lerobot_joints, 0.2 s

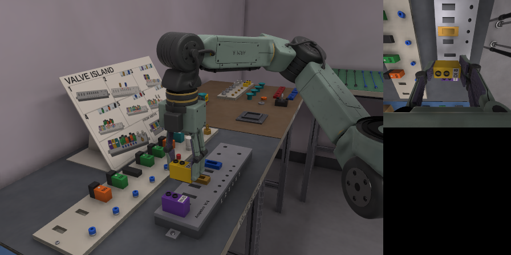R joints 57 116 -69 116 -58 96 155, 603 60 111, 0 -1 -100, -100 0 0, 53. Torso joints 576. Base. Camera 333 535 425, 43 -82 -38, -89 -46 -2
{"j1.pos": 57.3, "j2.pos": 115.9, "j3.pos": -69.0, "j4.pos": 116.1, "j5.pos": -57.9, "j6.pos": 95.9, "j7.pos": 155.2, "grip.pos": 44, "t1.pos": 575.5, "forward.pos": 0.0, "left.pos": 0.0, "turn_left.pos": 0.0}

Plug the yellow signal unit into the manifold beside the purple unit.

{"j1.pos": 55.6, "j2.pos": 116.3, "j3.pos": -69.8, "j4.pos": 117.4, "j5.pos": -57.5, "j6.pos": 94.1, "j7.pos": 157.7, "grip.pos": 36, "t1.pos": 575.6, "forward.pos": 0.0, "left.pos": 0.0, "turn_left.pos": 0.0}
